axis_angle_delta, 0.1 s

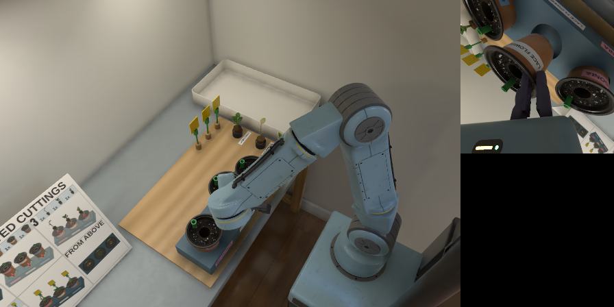R 419 160 959, 34 -44 -83, -54 64 -55, 9. Base. Camera 114 556 1797, 37 -50 -78, -83 -55 -4

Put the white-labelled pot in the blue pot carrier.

position: -0.7 0.2 -0.8; rotation: -0.09 -0.15 0.98 1.2; gripper: 0.0
